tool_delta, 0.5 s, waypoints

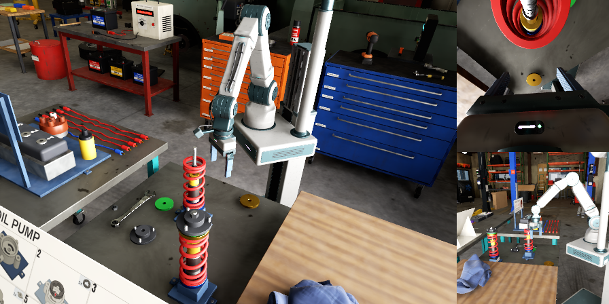R 18 644 958, 0 100 0, -48 0 88, 100. Base. Camera 868, 4 52 85, 100 -7 0

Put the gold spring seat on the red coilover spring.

R363492649500500510496 B500500500
